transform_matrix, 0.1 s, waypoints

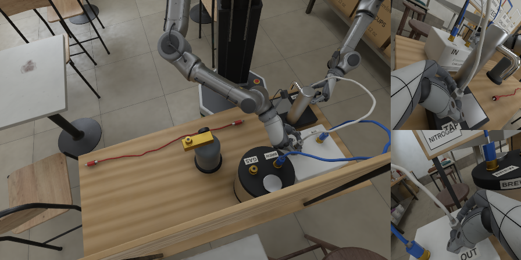R 739 98 166, 19 81 -55, 97 -25 -4, 4, tips 18 37 121, 19 66 122, 7 48 68, -11 46 60. L 480 203 81, -3 -89 -46, -100 -1 7, 4, tips 17 -37 122, 22 -65 123, 7 -49 67, -11 -47 59. Base. Camera 1041 -232 917, -46 -5 -88, 5 100 -8
right matrix: 0.165 0.969 0.186 0.739 0.527 -0.246 0.814 0.098 0.834 -0.036 -0.551 0.166; gripper: 0.004; thumb: 0.018 0.037 0.121; index: 0.019 0.066 0.122; middle: 0.007 0.048 0.068; ring: -0.011 0.046 0.060
left matrix: 0.061 -0.998 -0.025 0.480 -0.456 -0.005 -0.890 0.203 0.888 0.066 -0.456 0.081; gripper: 0.004; thumb: 0.017 -0.037 0.122; index: 0.022 -0.065 0.123; middle: 0.007 -0.049 0.067; ring: -0.011 -0.047 0.059
base: 0.000 0.000 0.000

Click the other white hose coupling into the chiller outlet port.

right matrix: 0.161 0.968 0.190 0.739 0.524 -0.247 0.815 0.099 0.836 -0.032 -0.547 0.165; gripper: 0.000; thumb: 0.021 0.066 0.106; index: 0.025 0.039 0.106; middle: 0.007 0.049 0.068; ring: -0.011 0.045 0.061
left matrix: 0.056 -0.998 -0.024 0.479 -0.452 -0.004 -0.892 0.204 0.890 0.061 -0.452 0.079; gripper: 0.000; thumb: 0.019 -0.052 0.116; index: 0.021 -0.051 0.116; middle: 0.007 -0.049 0.066
base: 0.000 0.001 0.000
